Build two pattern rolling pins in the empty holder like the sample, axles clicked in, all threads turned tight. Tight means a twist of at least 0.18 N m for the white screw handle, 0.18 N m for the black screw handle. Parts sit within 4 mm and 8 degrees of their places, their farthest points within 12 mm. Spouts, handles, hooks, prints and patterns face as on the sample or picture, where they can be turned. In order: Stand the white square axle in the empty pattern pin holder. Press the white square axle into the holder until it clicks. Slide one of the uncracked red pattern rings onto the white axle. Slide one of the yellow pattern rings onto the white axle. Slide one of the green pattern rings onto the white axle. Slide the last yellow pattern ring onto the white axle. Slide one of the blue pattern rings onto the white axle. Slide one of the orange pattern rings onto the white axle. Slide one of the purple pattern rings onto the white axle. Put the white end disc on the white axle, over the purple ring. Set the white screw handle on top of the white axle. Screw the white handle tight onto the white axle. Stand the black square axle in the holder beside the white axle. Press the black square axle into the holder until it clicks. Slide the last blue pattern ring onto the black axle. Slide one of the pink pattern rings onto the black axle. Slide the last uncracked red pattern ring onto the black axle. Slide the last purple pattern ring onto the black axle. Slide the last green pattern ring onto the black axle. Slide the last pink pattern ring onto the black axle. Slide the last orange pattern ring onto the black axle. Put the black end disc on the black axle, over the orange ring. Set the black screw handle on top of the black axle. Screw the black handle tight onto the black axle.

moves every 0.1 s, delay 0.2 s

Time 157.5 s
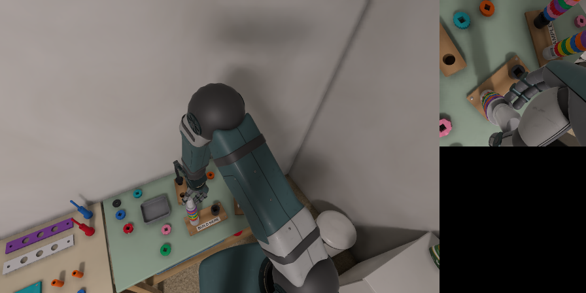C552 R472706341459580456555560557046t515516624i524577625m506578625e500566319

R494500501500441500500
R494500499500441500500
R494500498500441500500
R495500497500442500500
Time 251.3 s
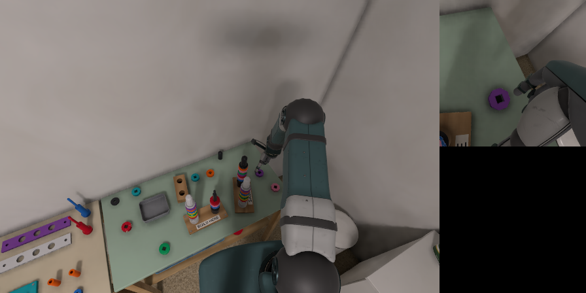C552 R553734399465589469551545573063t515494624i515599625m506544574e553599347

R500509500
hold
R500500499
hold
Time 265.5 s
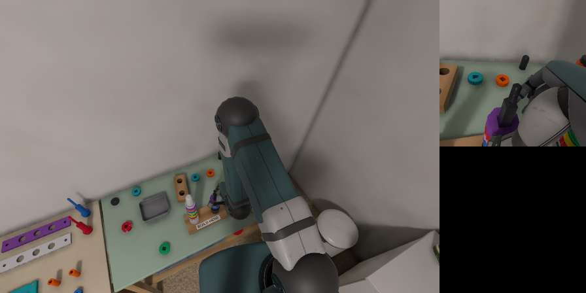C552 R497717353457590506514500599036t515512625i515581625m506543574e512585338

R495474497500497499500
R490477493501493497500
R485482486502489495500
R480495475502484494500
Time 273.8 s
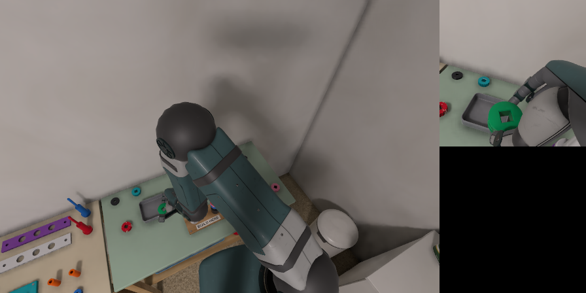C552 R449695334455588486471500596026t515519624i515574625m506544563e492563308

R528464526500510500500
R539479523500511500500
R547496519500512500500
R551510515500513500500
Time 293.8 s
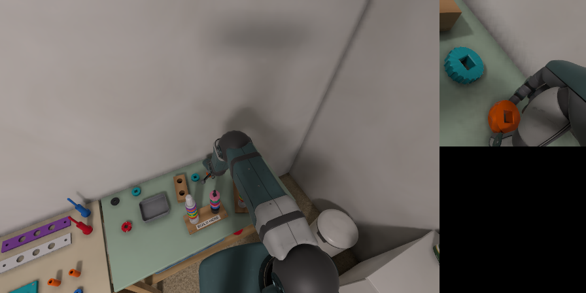C552 R488755406510599505452500588028t515517624i515576626m506544574e512622345

Rt500501500i500498500
Rt500505499i500494499m500500499
Rt501509498i501490498m500500497
Rt500510498
Rt500511498i501489498m500500497
Rm500500497
Rt501511499m500500497
Rm500500497
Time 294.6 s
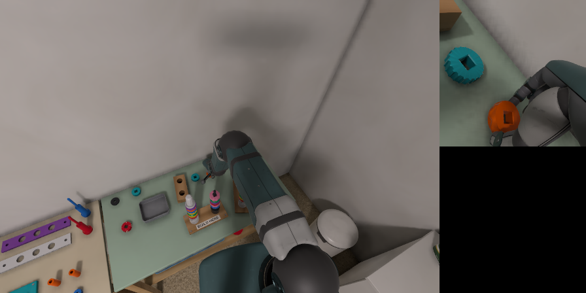C552 R488755406510599505452500588026t515518624i515573625m507544570e512622345

hold
R501500500499504503500m500500497
R501500500498509506500
R502500501496515510500m500500497
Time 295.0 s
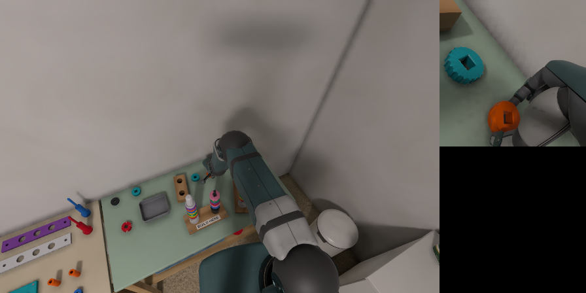C552 R488755406510599505453500588026t515518624i515573625m507544567e512622345

R503500501495521514500
R503500500496523516500
R503501500497523517500m500501499
R504501500499523518500
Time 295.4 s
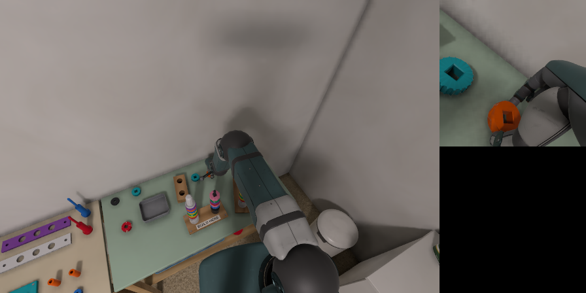C552 R488755406493600498477500597026t515518624i515573625m507544564e514622345

R504501499500523518500
R503501498501520518500
R502502499503517516500
R502502499502511511500
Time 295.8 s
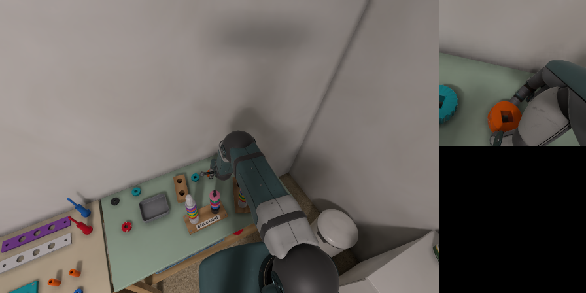C552 R488755405466594504511500599026t515518624i515573625m507545563e516624346

R501501499501505505500
hold
Rt500508499i501492499
R500500500500500500500t500503500i500497500
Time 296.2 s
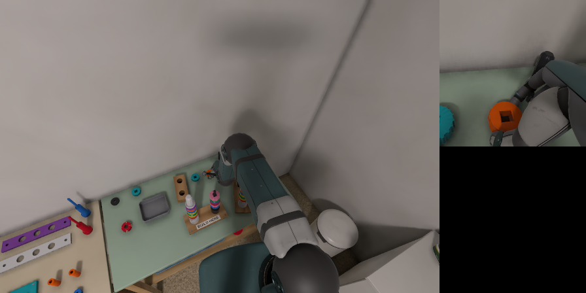C552 R488755405455588511525500597026t515518624i515573625m507545563e516626346

Rt500499500i500501500
Rt500497500i500503500
Rt500495500i500504500
Rt500496500
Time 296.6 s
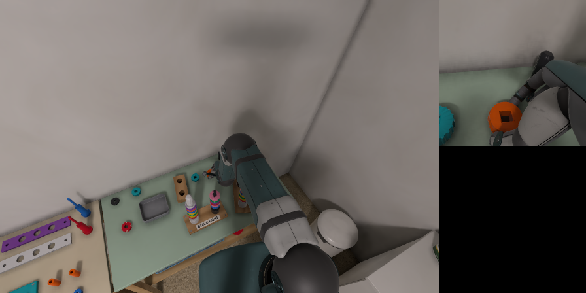C552 R488755405455588511525500597028t515517624i515575625m507545563e516626346

Rt500498500i500503500m500499503
Rm500499507
R500500500t500506500i500494500m500499511
Ri500495500
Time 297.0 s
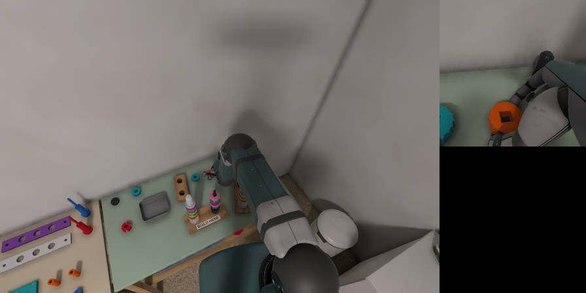C552 R488755405455588511525500597034t515513624i515579625m507544565e516626346

Ri500494500
Rt501500500i501498500
Rt500504499i501494499m500500499
Rt501508499i502491499m500500497
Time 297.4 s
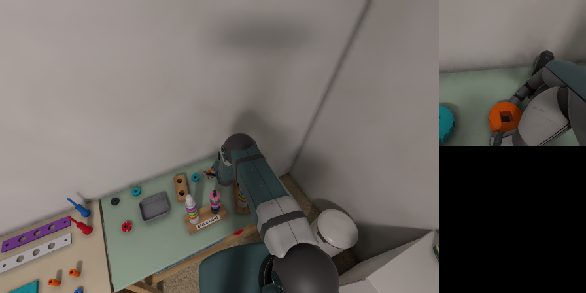C552 R488755405455588511525500597027t515517625i515575626m507543574e516626346

R500499500t501511498i501489498
R500493500m500500497
R500485499t501512498i501489498m500500497
R500472494m500500497
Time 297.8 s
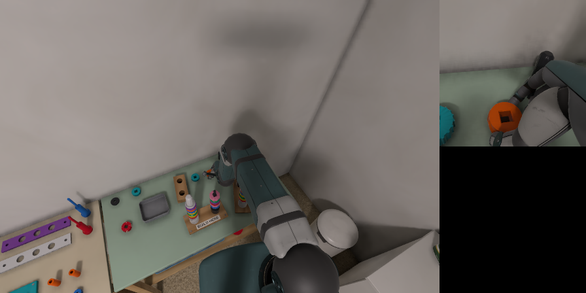C552 R488753405455588511525500597026t515518624i515573625m507544571e516625346

R501459488m500500497
R501454478500499500500
R500454469500498500500m500500497
R500454465
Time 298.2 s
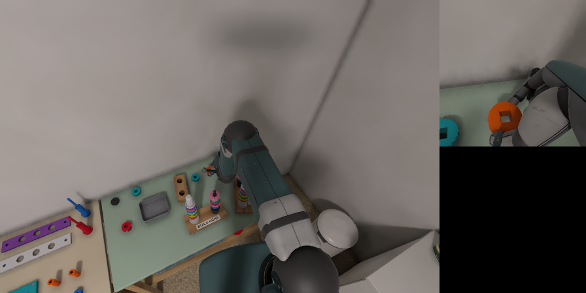C552 R489738400454588512524500597026t515518624i515573625m507544568e515607345

R500454464499498500500m500500497
R501455464499498500500
R501456463499498500500
R503459460500497500500t501511499m500501498
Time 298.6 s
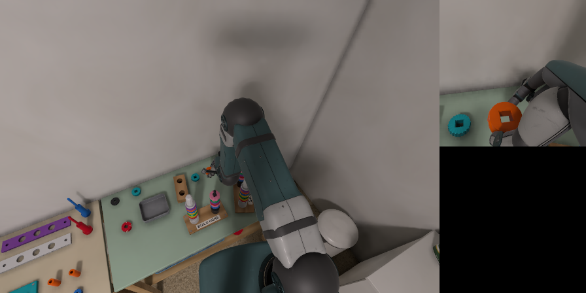C552 R490718385454588510522500598026t515518624i515573625m507544564e515585340

R505462457
R507467454499498500500
R509473454499498500500
R508484461
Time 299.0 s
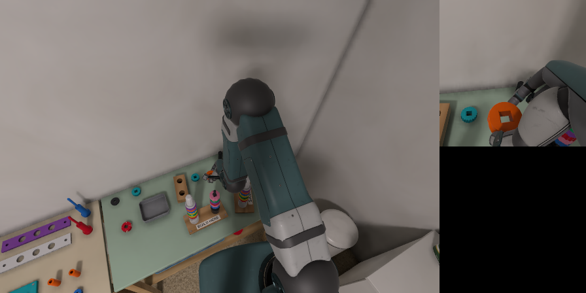C552 R493701367454588509519500598026t515518624i515573625m507545563e516568330

R506495470
R503506482
R501512493
R500509498
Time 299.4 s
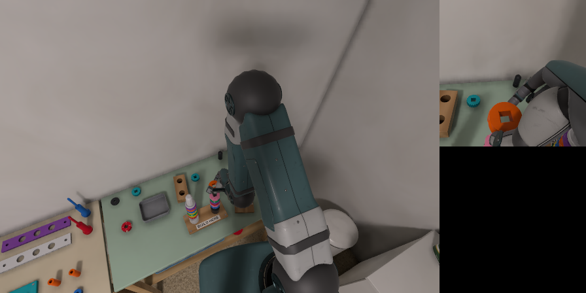C552 R497698354454588508518500598026t515518624i515573625m507545562e516565328

hold
hold
hold
R499504502500497497500
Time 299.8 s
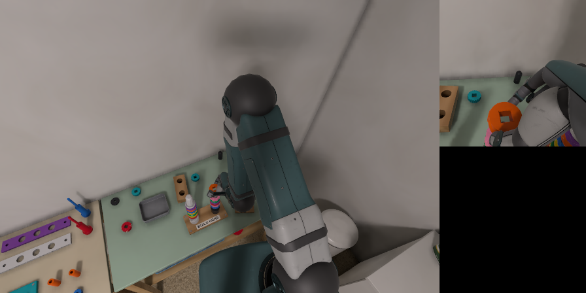C552 R497700353454588508518501598026t515518624i515573625m507545562e515567329

R498509502499495495500
R499517501499496496500
R500522501
R500521501
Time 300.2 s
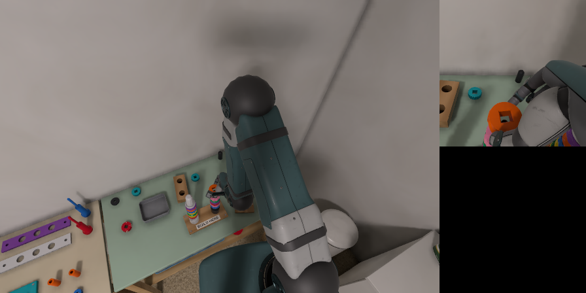C552 R496704353458591505513501599026t515518624i515573625m507545562e514570331

R501517500t501508499i500492499
R501509500t500503500i500497500
Rt500499500i500501500
Rt500497500i501503500
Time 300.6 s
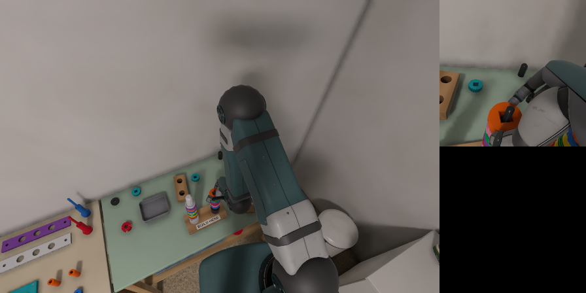C552 R496711353458591505512500599027t515518625i515574626m507545562e513578335

Rt500495500i500505500
Rt500494500i500507500m500499505
Rt500497500i500505500m500499506
Rm500500506
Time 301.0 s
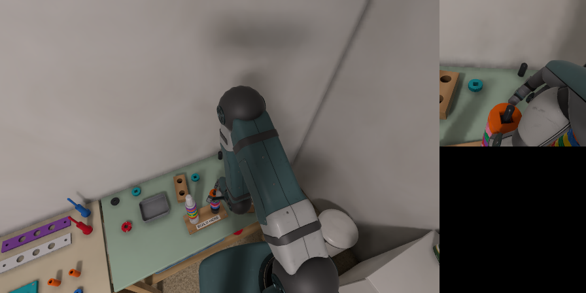C552 R496711353458591505513500599035t515512625i515580626m507544565e513578335

Rt500501500m500500506
Rm500500506
hold
hold
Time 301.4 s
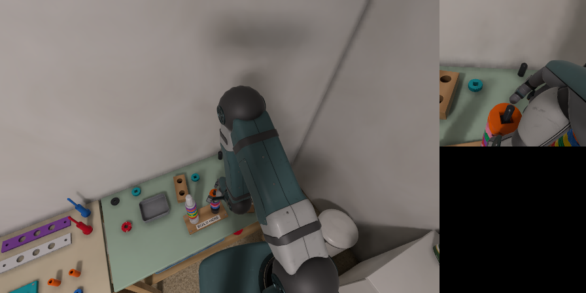C552 R496711353458591505513500599035t515512625i515581626m507544572e513578335

R500493500
R498485500
R491476502500498500500
R482471506500495499500
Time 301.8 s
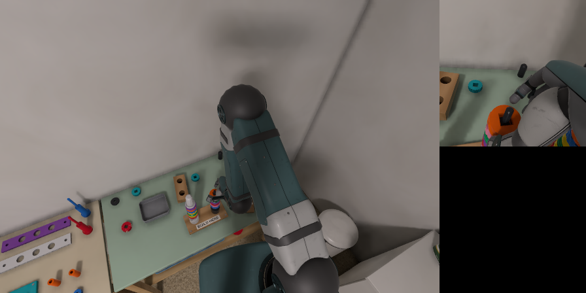C552 R496708353458591505512501599035t515512625i515581626m507544574e513574333

R467476512500491498500
R454484515500489498500
R447489516500488498500
R445490515501487498500
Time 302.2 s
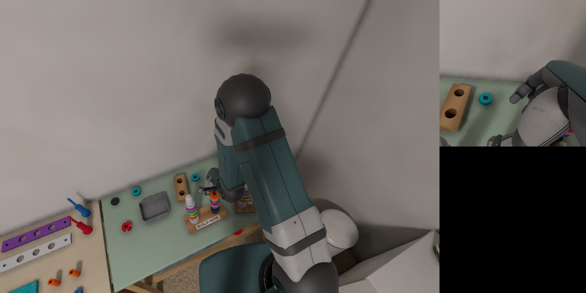C552 R483698358460592500500500600035t515512625i515581626m507544574e510564324

R444489512501487498500
R444489508500488498500
R443488504500488498500
R443488501501487497500
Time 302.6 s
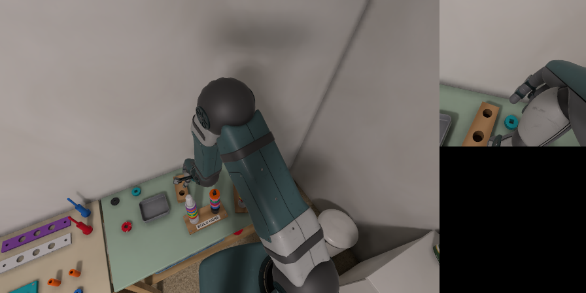C552 R459694363464593493482500598035t515512625i515581626m507544574e502562317

R443488500501488497500
R443488499501489498500
R443488499502489498500
R444488498502489498500
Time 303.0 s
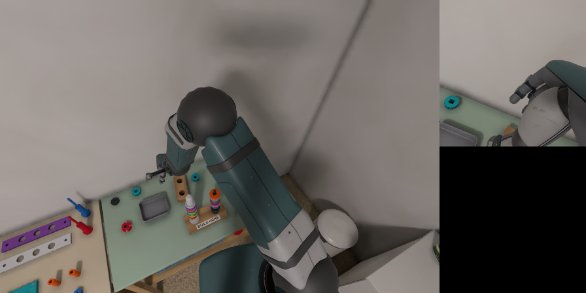C552 R434689363470595488464500593035t515512625i515581626m507544574e494564312

R444488498501490498500
R444487499501490498500
R448488499502491498500
R454490498502492498500
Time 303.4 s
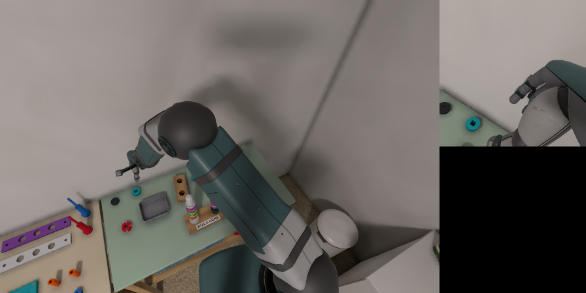C552 R410683363476596486449500586035t515512625i515581626m507544574e486569309

R467493498501495499500
R480495499501497500500
R491497500
hold
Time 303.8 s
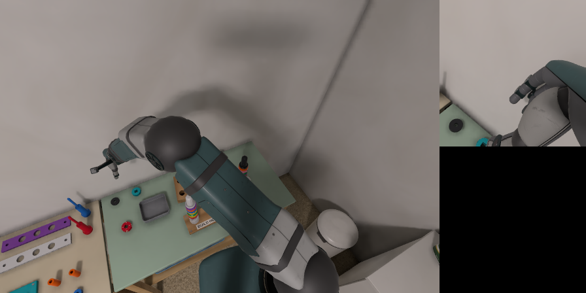C552 R395680362480597485442500581035t515512625i515581626m507544574e481575308

hold
hold
R500501500
R500504500e500504500
R500509500e500509500
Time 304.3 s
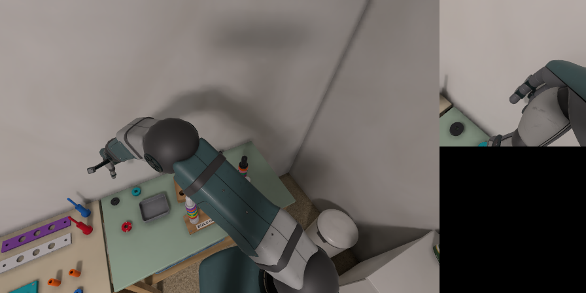C552 R394680362480597486441500581035t515512625i515581626m507544574e481576308

R500514500e500513500
R500517500e500517500
R501521500e500520500
R501524500e499523501
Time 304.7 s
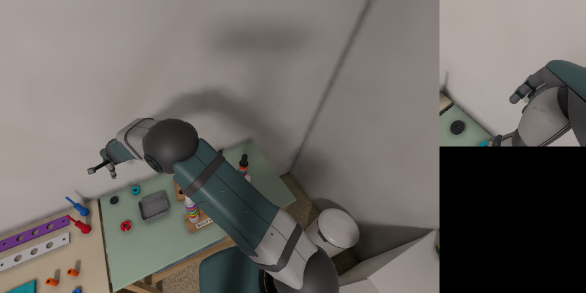C552 R394681362479597486441500581035t515512625i515581626m507544574e481576308

R500525500e499523501
R500522500e499521500
R500517500e500518499
R500517500e501518499
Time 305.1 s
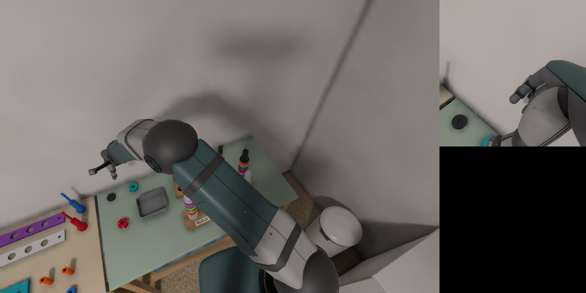C552 R394683362479597486441500581035t515512625i515581626m507544574e480577309

R500519500e500520500
R500519500e500520500
R501520500e500520500
R501521499e500521500
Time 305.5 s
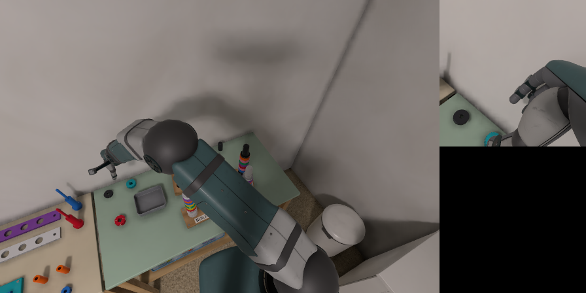C552 R394682362479597485441500581035t515512625i515581626m507544574e480577309

R500522500e500522500
R500520500e500521500
R500520500e500520500
R500519500e500520500
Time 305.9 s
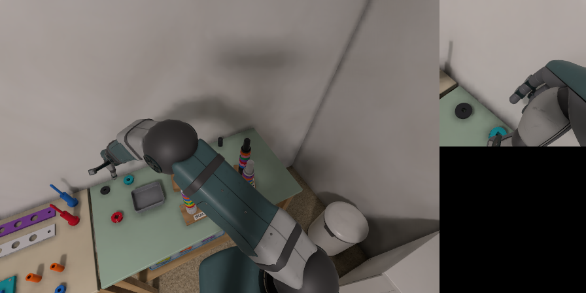C552 R394682362479597485441500581035t515512625i515581626m507544574e480577309

R500520500e500521500
R500521500e500521500
R501521500e500521500
R501521500e500521500
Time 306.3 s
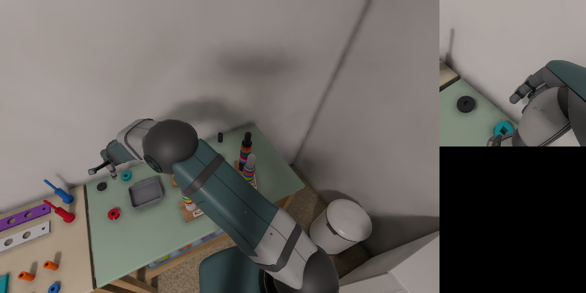C552 R394682362479597485441500581035t515512625i515581626m507544574e480577309

R500520500e500521500
R500520500e500521500
R500521500e500521500
R500521500e500521500
